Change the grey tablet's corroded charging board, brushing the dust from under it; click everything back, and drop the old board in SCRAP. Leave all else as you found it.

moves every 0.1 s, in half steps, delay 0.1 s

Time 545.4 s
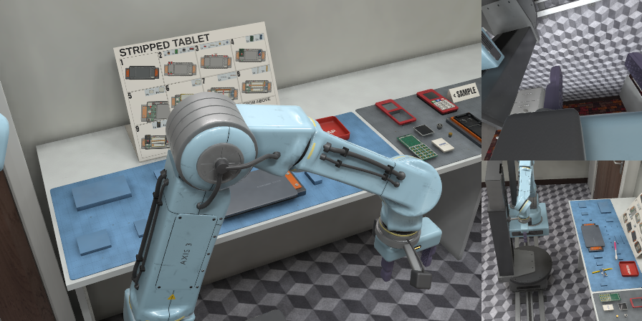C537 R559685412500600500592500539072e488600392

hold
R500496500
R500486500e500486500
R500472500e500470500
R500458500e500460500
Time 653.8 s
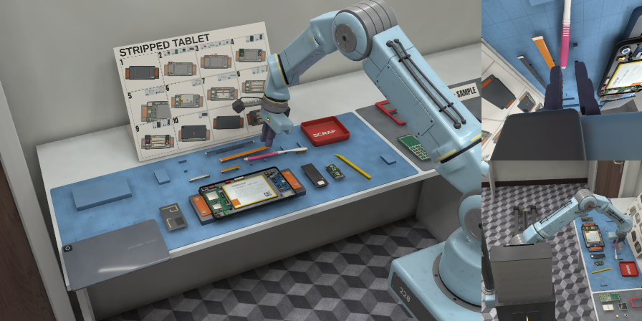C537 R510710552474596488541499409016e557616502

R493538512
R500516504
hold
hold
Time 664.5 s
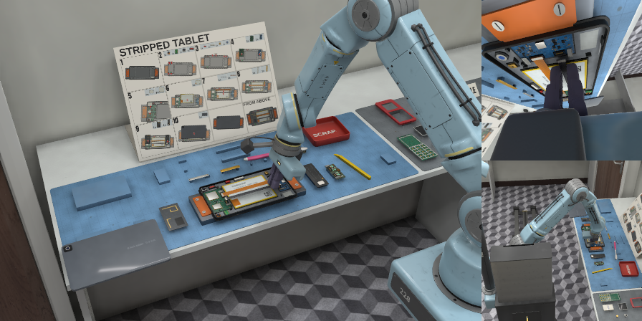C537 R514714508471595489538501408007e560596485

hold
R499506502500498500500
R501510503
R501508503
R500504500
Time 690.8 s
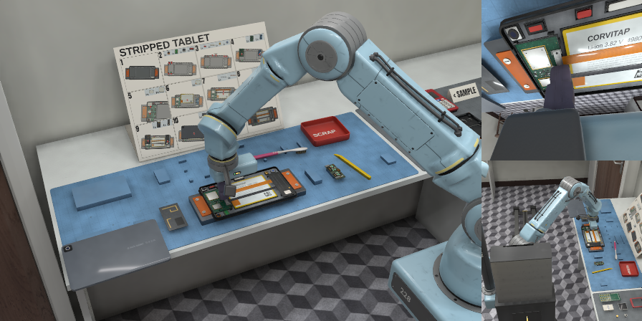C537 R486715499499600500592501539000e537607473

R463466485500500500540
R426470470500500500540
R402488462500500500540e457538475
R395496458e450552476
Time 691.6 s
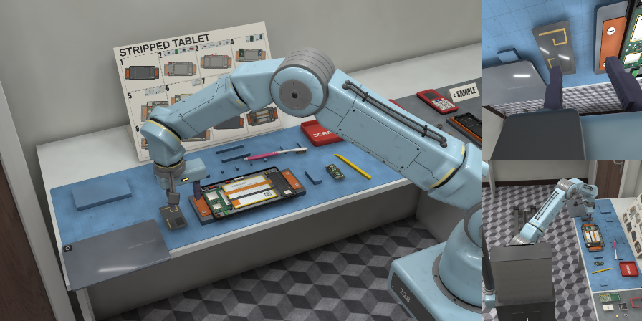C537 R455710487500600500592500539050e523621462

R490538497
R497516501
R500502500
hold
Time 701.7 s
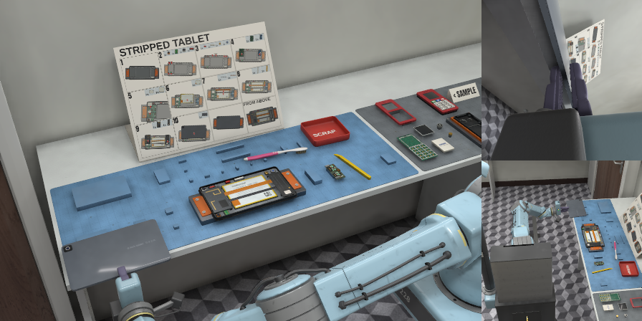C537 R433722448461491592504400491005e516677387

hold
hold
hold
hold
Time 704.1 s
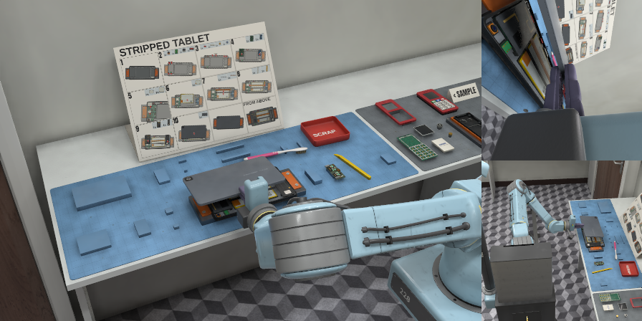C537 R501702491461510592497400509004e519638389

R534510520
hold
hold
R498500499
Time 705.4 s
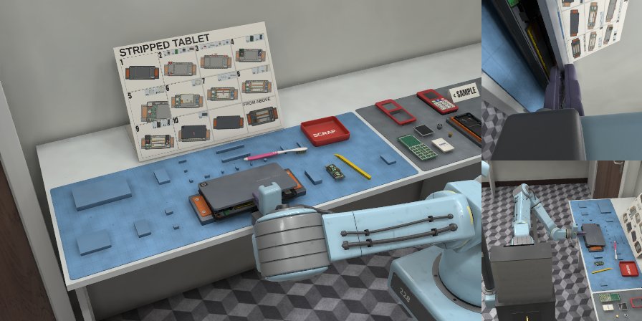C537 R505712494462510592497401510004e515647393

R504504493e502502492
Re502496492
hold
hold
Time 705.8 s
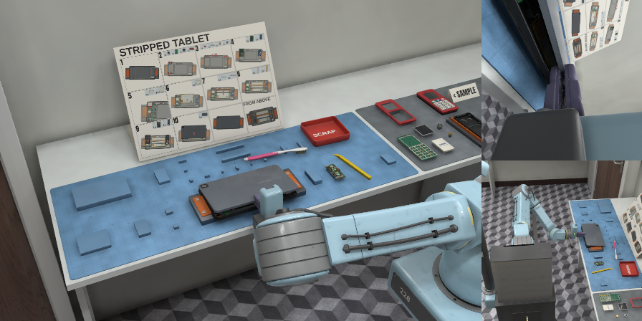C537 R505712494461510592497401510004e515648392

R501502498498500499512
hold
R500500500
hold
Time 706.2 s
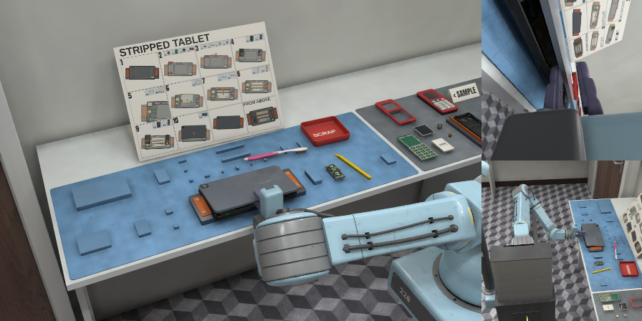C537 R505713493461511592497401511018e515648392

R500500500496500498500
R502502496482500491500
R504504493465500484500
R504504493461500484500
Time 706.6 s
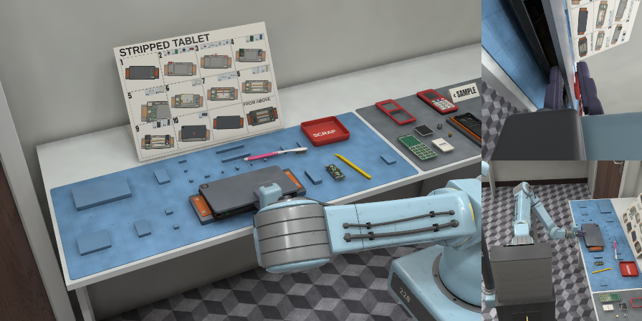C537 R505713493462521590492402520018e515643394

R503504495466500487500e516414547
R501508494478500491500
R501510494
R501506498
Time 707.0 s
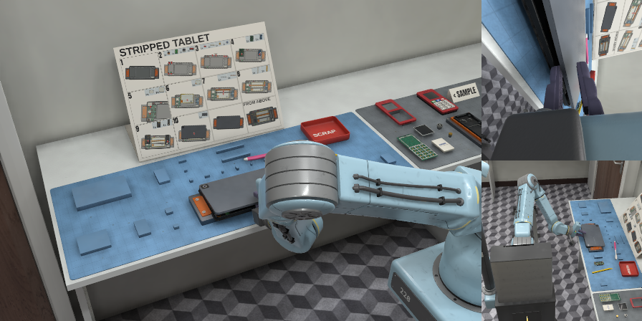C537 R506714492465543583484409539018e518625403

R500506500
R500508500
R500508500
R500510500
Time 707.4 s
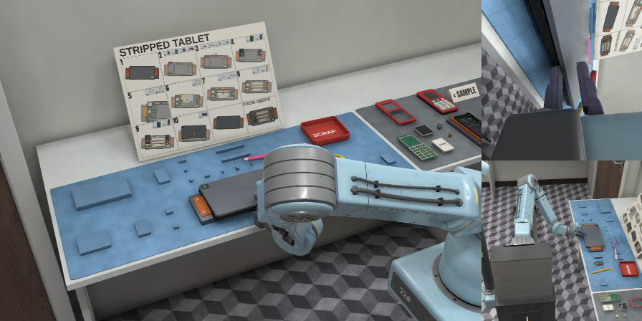C537 R506715491465542584484409539018e518626403

R500510500
R501506494
R505502487
hold
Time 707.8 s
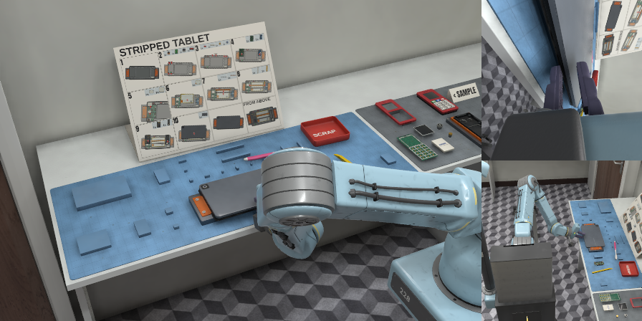C537 R507717490465542584484409539018e517628402

R502498496
hold
hold
R500482500481500492482e520444522
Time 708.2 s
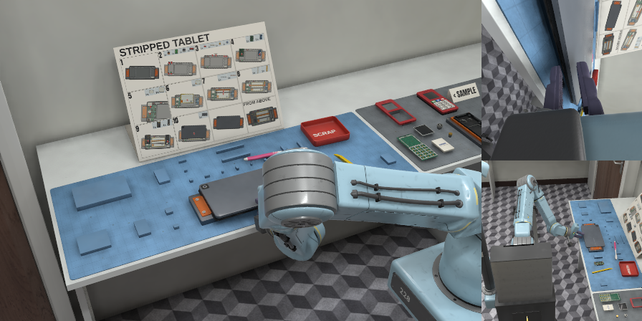C537 R507717489465542584484409539018e517628402

R499466502461500484500e544384557
R498468512449502480500e555370597
R491484522446502478500
R487492529446502478500
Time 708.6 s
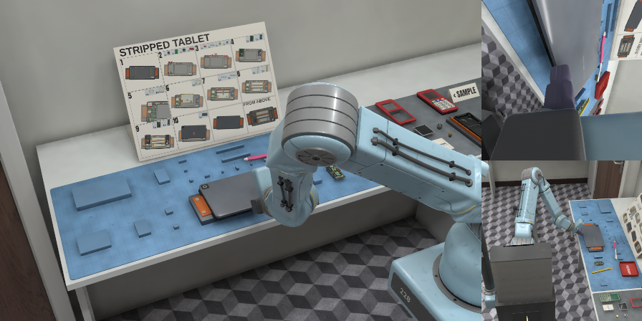C537 R506711491472568567474427563000e525609413

R489496530449502482500
R487498529450502483500
R488504532450504483500e520494594
R485510533450506483500e503516583
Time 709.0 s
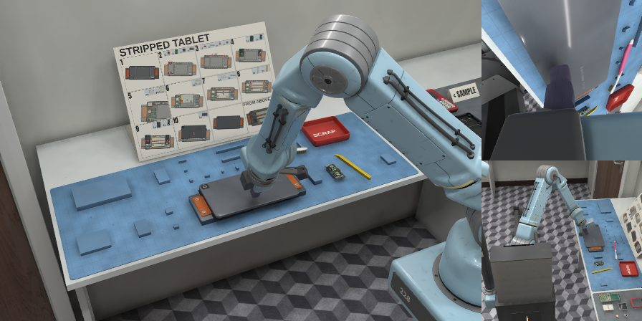C537 R503710498485592537467460585000e534596439

R486512531450508483500
R489512533455508483500e487542568
R491510522465506488500e487538550
R495508509483502493500
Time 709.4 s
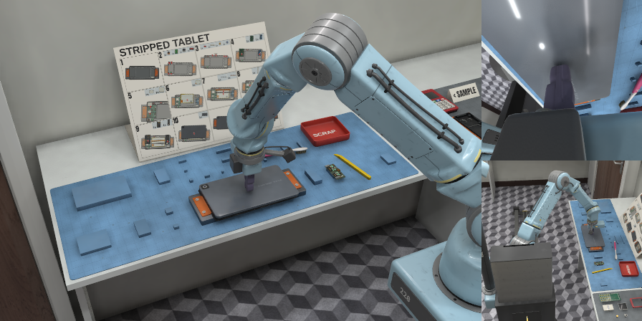C537 R500713505499600502470498595000e533604458

R502504501
hold
hold
hold
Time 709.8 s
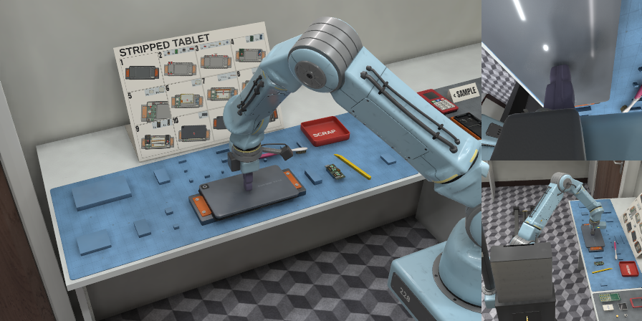C537 R500713505500600500470500595000e532604459

R502502501
R504504502499500502500
R502506501
R500506500
hold
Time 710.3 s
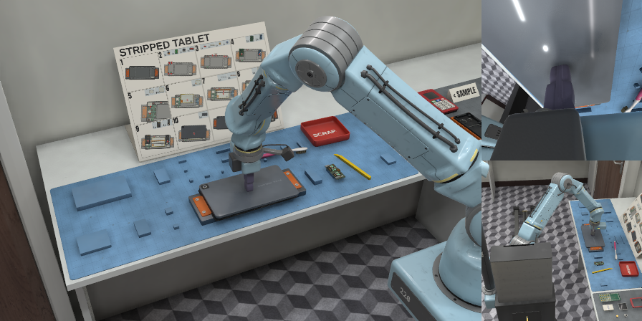C537 R500714506499600500470500595000e533605459

R497504501
R496504500
R496504498
R498496499
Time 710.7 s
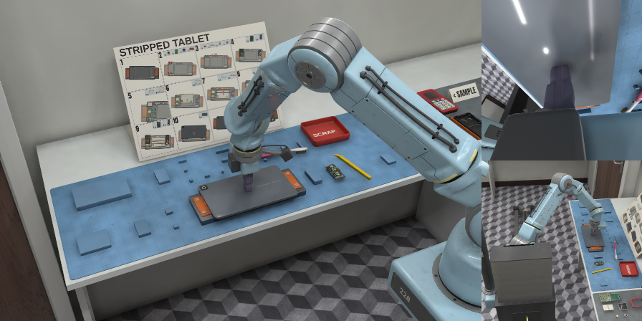C537 R500714506499600500470500595000e532605459

R500492500
R500492500
R500496500
hold
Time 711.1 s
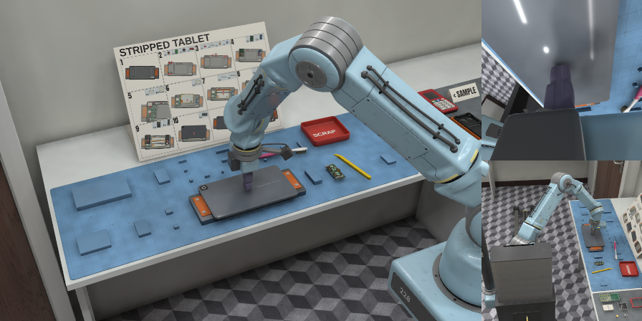C537 R499713505499600500470500595000e532604459

hold
R500502500
R500508500
R500514500
R500518500
R500522500
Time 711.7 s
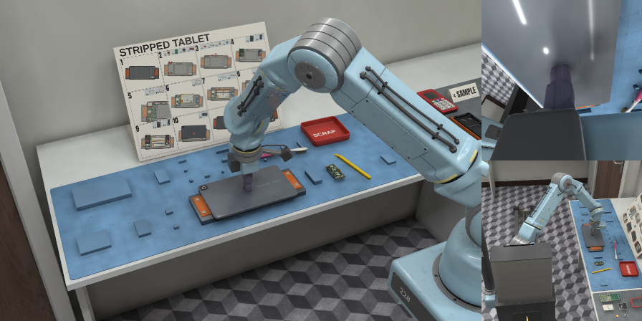C537 R499714505499600500470500595000e532605459

R500530500
hold
hold
R500508500
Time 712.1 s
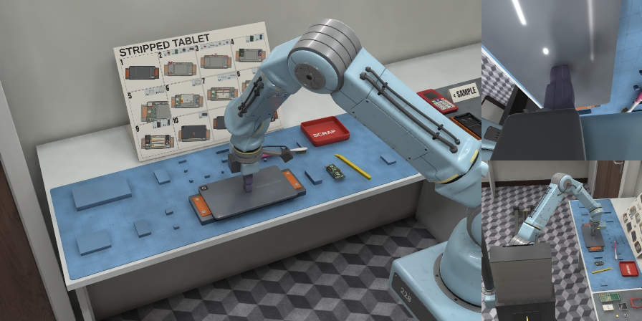C537 R500715506499600500470500595000e532606459

R506486501500500500510
R530470511500498500500e527470505
R561462521e542458515
R587478532500496500500e547462527
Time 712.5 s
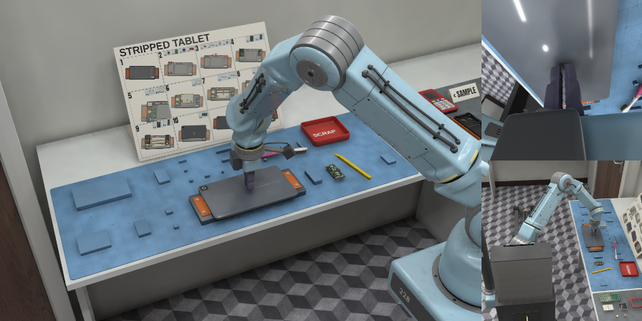C537 R504711507499600500469500595016e537600461

R601492535e548468537
R606500538500496500500e550474542
R608500539500494500500e553478546
R609500537e554480547
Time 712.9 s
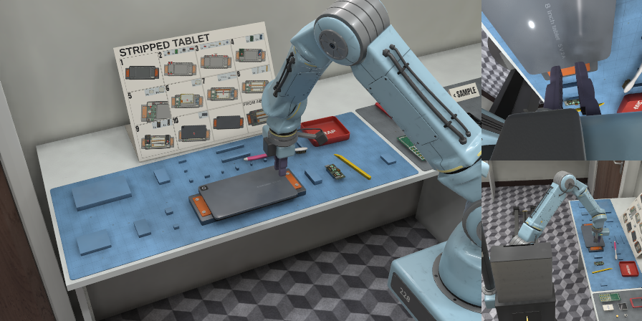C537 R523709514499600500466500594016e545595467

R607502536500496500500e555484545
R606504538500494500500e557488546
R603508536e554494547
R570528526500498500500e534510547
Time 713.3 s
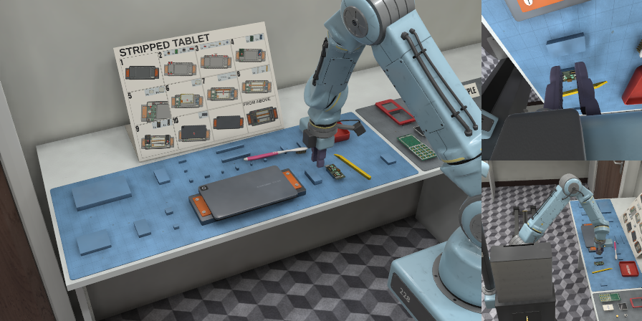C537 R550710524499600500462499593016e560592480

R535546512e511526544
R510538503e499522527
R502516501501500498500e499510511
Re499502502
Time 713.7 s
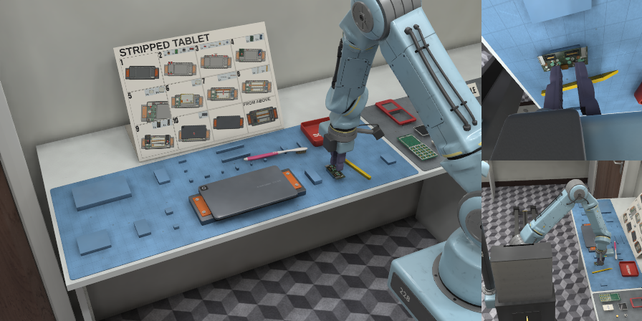C537 R557717527499600500462499592016e562595486

hold
hold
R501504498
R502506496
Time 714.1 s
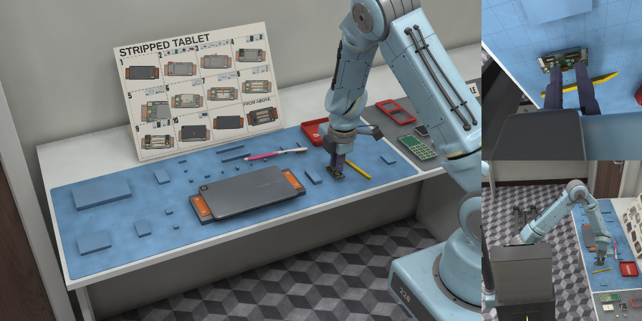C537 R557717527499600500462499592016e562595486

R503506495
R503506495
R501506498
R499502502
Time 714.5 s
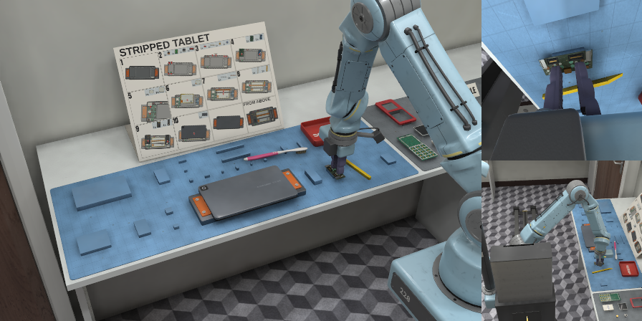C537 R557718526499600500462499592016e562596487

R498500504
R498502504
hold
hold
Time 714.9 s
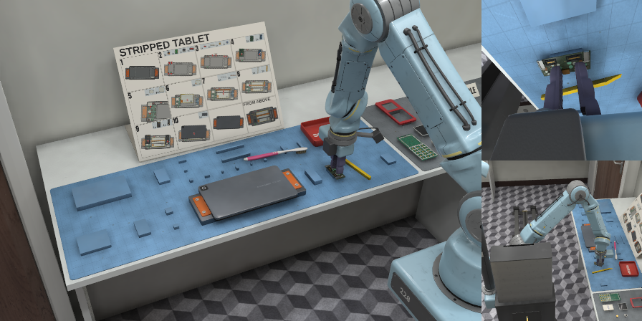C537 R557718526499600500462499592016e561596487

R500502500500500500492
hold
hold
hold
R500502500500500500497
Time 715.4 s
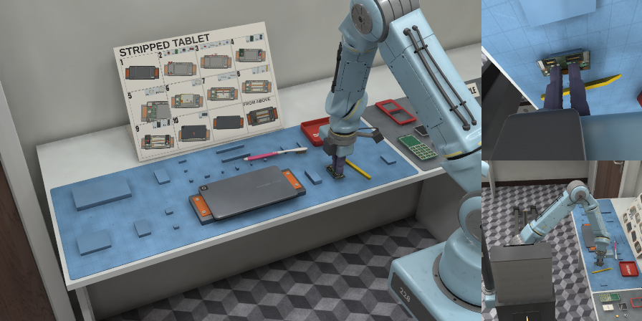C537 R557718526499600500462499592008e561596487

hold
hold
hold
hold
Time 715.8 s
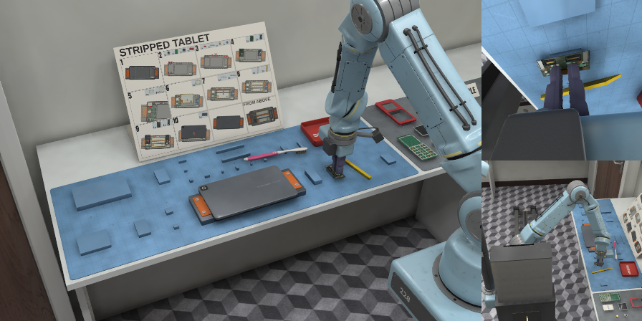C537 R557718526499600501462499592008e561596487

hold
R500494500
R500484500
R501464507
R500450521
R498460555
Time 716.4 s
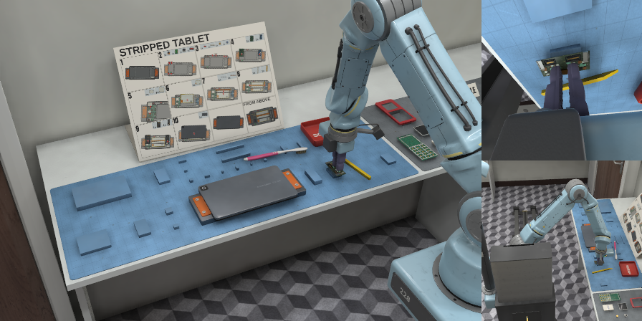C537 R557713528499600500462499592008e562593484

R496484588e503526533
R498500606e504542552
R498500603e503548554
R497500605e503552554
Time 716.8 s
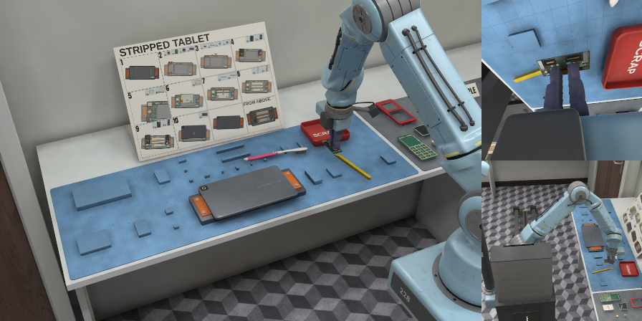C537 R556709547499600500462500592008e562600493

R498502603e506556553
R498508585500498500500
R498514560
R498512533
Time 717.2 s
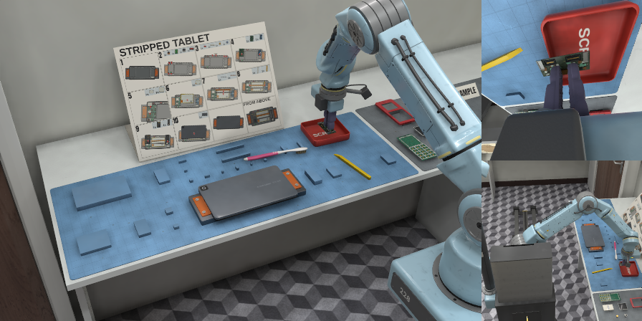C537 R556710567500600500461500592008e563612503

R501506512
hold
R499502497
hold
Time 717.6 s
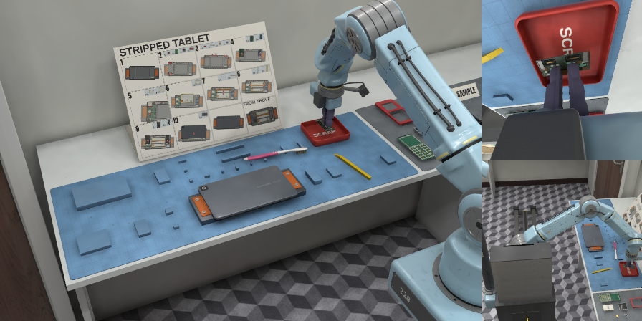C537 R555711569499600500461500592008e563613504

hold
R500512500
R499526502
R497532501
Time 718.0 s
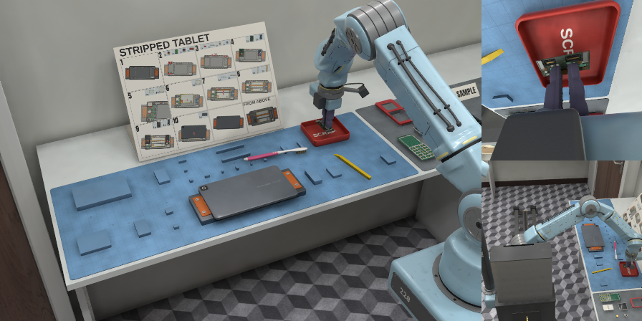C537 R555713569499600500461500592008e563615504

R498528499
R501520498
R500512500500500500512
hold
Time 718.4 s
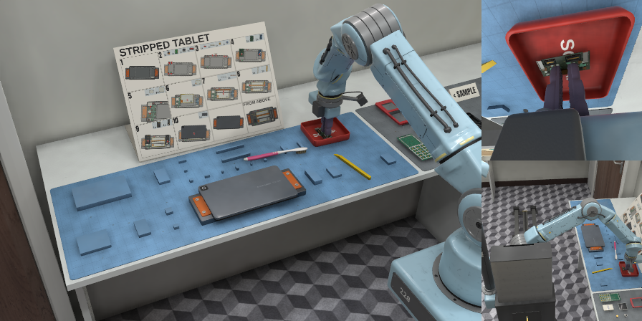C537 R555719569499600500461500592008e562618506

hold
hold
hold
hold
R501466498e509476491
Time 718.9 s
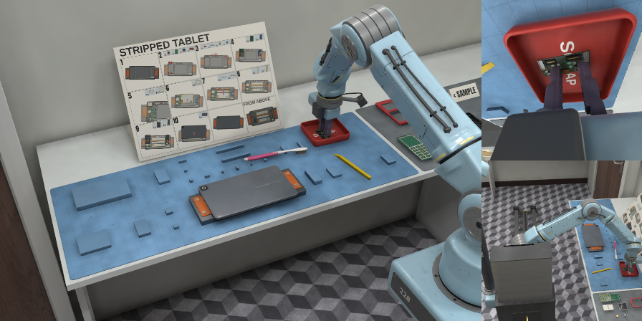C537 R555719569499600500461500592020e562618506

R502432492500500500540e514452478
R503414472
R506412451
R508412438
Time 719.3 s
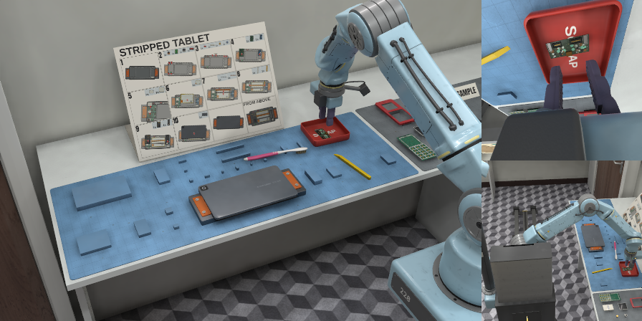C537 R556707566499600500461500592035e564609501

R509416437
R506434446e517440446
R507454461
R504476480
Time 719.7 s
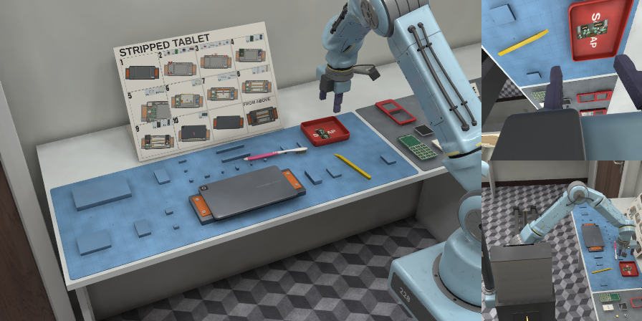C537 R557688553499600500461499592060e567591485

hold
hold
hold
hold
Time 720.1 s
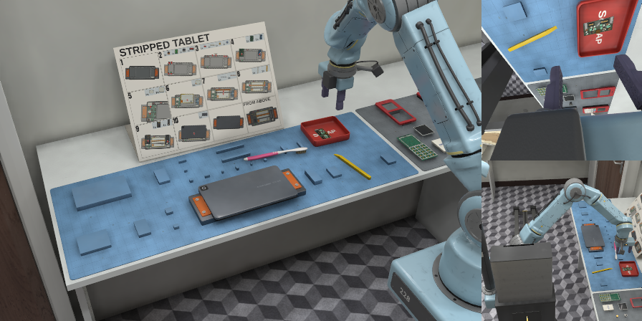C537 R558687551499600500461500592060e568590484

hold
hold
hold
hold
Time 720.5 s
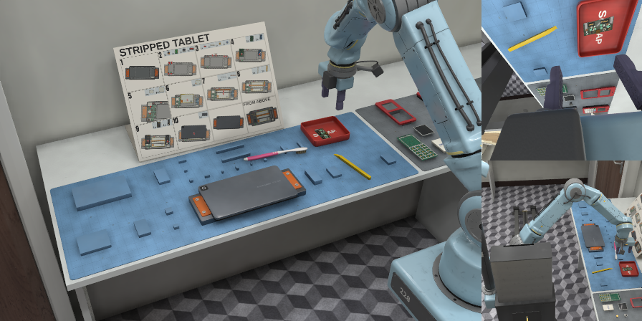C537 R558687551499600500461500592060e567590484

hold
hold
hold
hold
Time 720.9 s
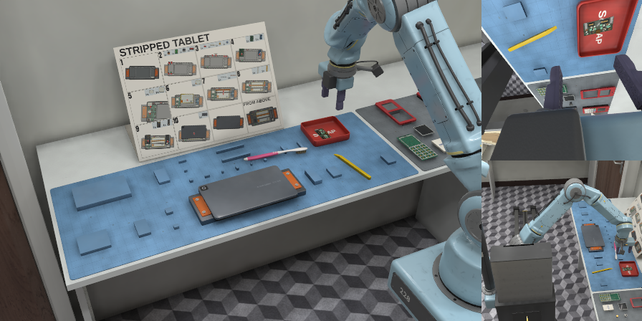C537 R558687551499600500461500592060e567590484

done
